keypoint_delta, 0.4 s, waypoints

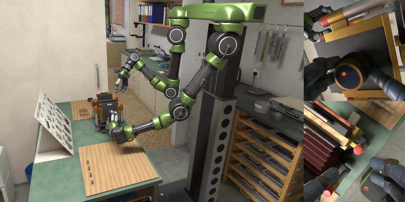R -201 494 1383, -24 97 -10, 44 20 88, 42, tips 0 -30 145, 12 29 146, -12 29 147. L -237 601 1209, -26 -32 91, -47 87 17, 36, tips 0 27 145, 12 -26 147, -12 -26 147. Base. Camera 1605, 2 38 93, 100 -4 0

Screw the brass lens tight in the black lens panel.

R500500500502501504498499496t500501500i500499500m500500500 L483486492520501504537554523t500489497i500511497m500511497 B500500500
